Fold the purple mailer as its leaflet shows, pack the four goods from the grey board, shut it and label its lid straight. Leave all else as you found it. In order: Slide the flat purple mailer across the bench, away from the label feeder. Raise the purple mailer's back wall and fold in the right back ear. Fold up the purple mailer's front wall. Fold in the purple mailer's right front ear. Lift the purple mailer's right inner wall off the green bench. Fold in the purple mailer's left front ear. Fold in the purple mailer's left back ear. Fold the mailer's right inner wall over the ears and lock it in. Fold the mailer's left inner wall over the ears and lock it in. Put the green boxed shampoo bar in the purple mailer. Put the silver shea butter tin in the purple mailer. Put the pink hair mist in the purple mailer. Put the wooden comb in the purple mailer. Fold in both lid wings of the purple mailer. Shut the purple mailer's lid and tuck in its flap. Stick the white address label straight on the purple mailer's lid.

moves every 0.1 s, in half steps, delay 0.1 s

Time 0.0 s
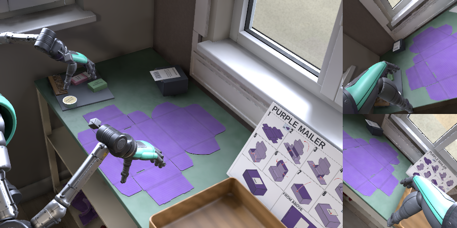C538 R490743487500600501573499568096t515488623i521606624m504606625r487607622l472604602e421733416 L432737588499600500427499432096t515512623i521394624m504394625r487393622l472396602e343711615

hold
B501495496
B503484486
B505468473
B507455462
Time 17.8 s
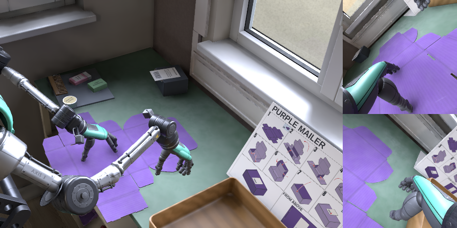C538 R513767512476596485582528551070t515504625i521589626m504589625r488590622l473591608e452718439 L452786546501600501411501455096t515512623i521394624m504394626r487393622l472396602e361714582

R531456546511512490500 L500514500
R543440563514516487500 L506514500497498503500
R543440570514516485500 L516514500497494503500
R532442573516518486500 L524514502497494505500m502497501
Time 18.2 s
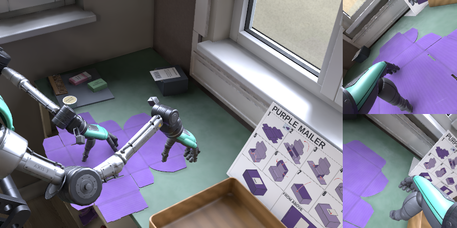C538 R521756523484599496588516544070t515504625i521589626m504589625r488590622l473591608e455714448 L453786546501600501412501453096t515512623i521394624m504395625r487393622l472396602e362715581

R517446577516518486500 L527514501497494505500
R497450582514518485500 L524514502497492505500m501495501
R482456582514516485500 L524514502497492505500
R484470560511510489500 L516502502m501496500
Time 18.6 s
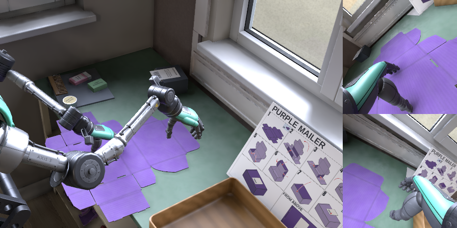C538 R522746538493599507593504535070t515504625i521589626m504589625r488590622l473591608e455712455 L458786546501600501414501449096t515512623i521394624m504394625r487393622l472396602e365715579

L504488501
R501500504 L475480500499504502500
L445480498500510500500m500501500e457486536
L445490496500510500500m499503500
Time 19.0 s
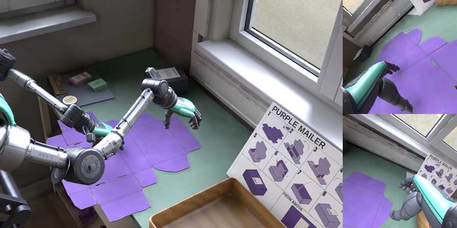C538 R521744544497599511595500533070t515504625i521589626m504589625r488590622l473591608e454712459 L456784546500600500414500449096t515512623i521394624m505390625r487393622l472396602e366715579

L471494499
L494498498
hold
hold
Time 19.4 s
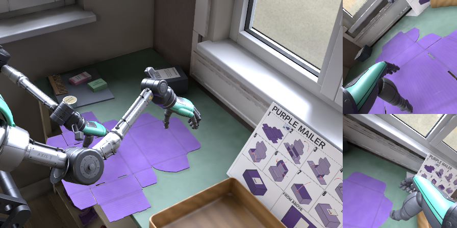C538 R521743543497599511595500533070t515504625i521589626m504589625r488590622l473591608e454712459 L451783546500600500412500452096t515513623i521394624m504393625r487393622l472396602e360713583

hold
R471512467499500496500
R445524436500498492500e476550413
R431532417499496489500e467556392
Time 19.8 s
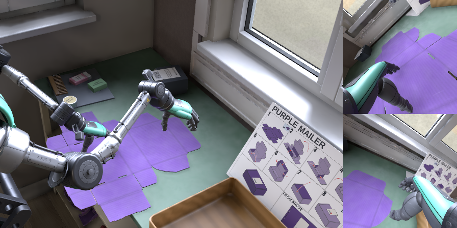C538 R515746538499599511594497533070t515504625i521589626m504589625r488590622l473591608e451718450 L451783546500600500412500452096t515513623i521394624m504393625r487393622l472396602e360713583

R431528417499494489500e464544393
R431532419499494489500
R430530421501494490500
R430530421501494490500
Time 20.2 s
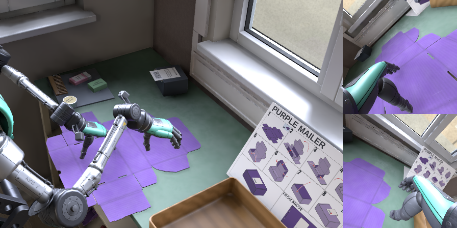C538 R503751523506599511593490536070t515504625i521589626m504589625r488590622l473591608e445724434 L451783545500600500412500452096t515513623i521394624m504393625r487393622l472396602e360713583

R430530421499496489500
R429534423499496489500
R428540427499494489500e452486402
R427546431499494489500e453478407
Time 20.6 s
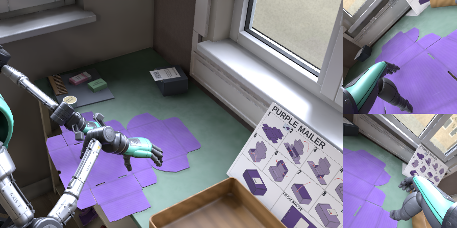C538 R489758507514598512590483540070t515504625i521589626m504589625r488590622l473592608e435726413 L451783546500600500412500452096t515513623i521394624m504393625r487393622l472396602e360713583

R426550435499494489500
R428552437499496489500
R431554442499496489500
R441562449500496492500
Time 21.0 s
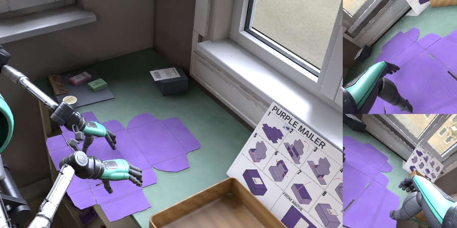C538 R474768494521597512587476543070t515504625i521589626m504589625r488590622l473591608e424722395 L451783546500600500412500452096t515513623i521394624m504393625r487393622l472396602e360713583

R455570461500496494500
R477570477e473502493
R497562495e489512511
R517536505
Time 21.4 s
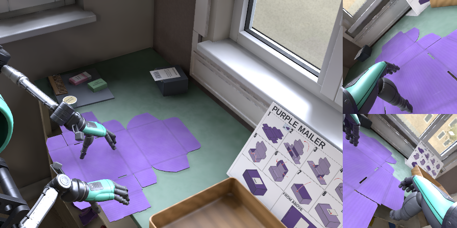C538 R467782487524596513585472545070t515504625i521589626m504589625r488590622l473591608e415719388 L451783546500600500412500452096t515513623i521394624m504393625r487393622l472396602e360713583

R529512508
R534500505
R534498503
R529500500
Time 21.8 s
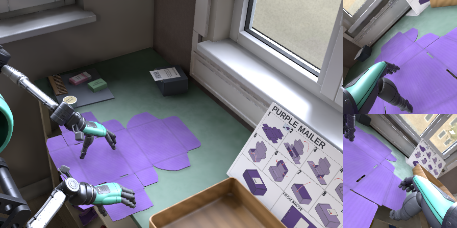C538 R472785488524596513585473545070t515504625i521589626m504589625r488590622l473591608e416721391 L451783546500600500412500452096t515513623i521394624m504393625r487393622l472396602e360713583

R525498500
R523500500
R521494499
R511474499
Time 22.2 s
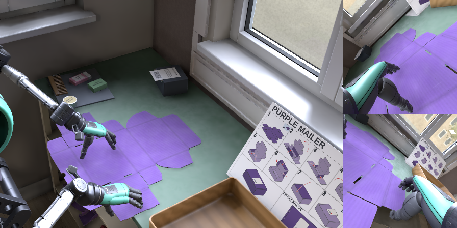C538 R478785488524596513585473545070t515504625i521589626m504589625r488590622l473591608e419721392 L451783546500600500412500452096t515513623i521394624m504393625r487393622l472396602e360713583

R503450503
R522440525501502504500
R549442550500504508500e551510541
R565444565499506512500e562518562
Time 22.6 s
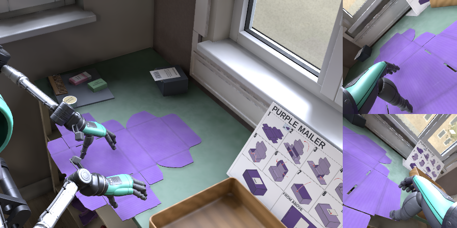C538 R481776491523597513586474544070t515504625i521589626m504589625r488590622l473591608e423720392 L451783545500600500412500452096t515513623i521394624m504393625r487393622l472396602e360713583

R567444568501506513500
R564444569501506513500
R562444570501504513500
R561448574501504513500
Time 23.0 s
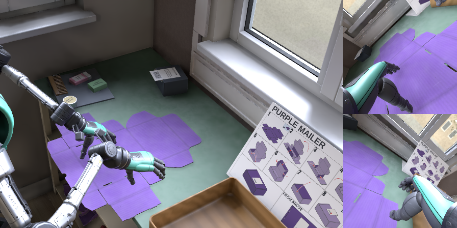C538 R495765505515598511590482540070t515504625i521589626m504589625r488590622l473591608e435724407 L451783546500600500412500452096t515513623i521394624m504393625r487393622l472396602e360713583

R560450576501506513500
R557454581501506513500
R554456583501506511500
R552458584501506511500
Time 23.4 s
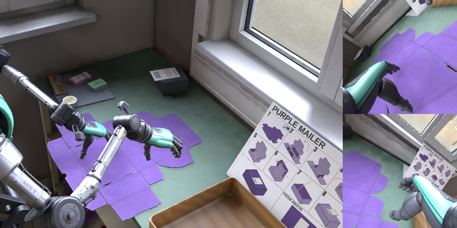C538 R507755522506599511592491537070t515504625i521589626m504589625r488590622l473591608e445724427 L451783546500600500412500452096t515513623i521394624m504393625r487393622l472396602e360713583

R552456584501506511500
R552456584499506510500
R549460579499504510500
R532474552
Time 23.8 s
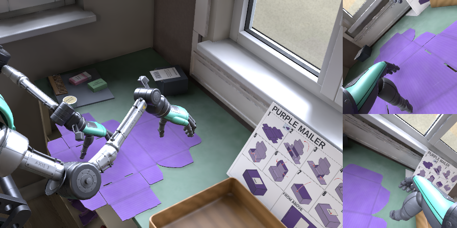C538 R519745541497599510594500533070t515504625i521589626m504589625r488590622l473591608e454713455 L451783546500600500412500452096t515513623i521394624m504393625r487393622l472396602e360713583

R514490518502502501500
hold
hold
hold
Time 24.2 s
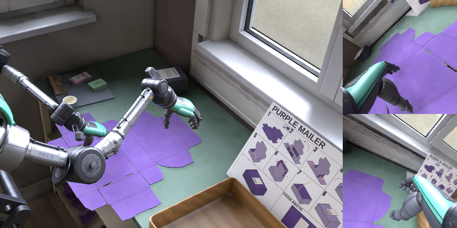C538 R521743543496599511595500532070t515504625i521589626m504589625r488590622l473591608e454711458 L451783546500600500412500452096t515513623i521394624m504393625r487393622l472396602e360713583

hold
R494502500 L495508503
R488504497 L493516502500502500500
R488504497 L493524502
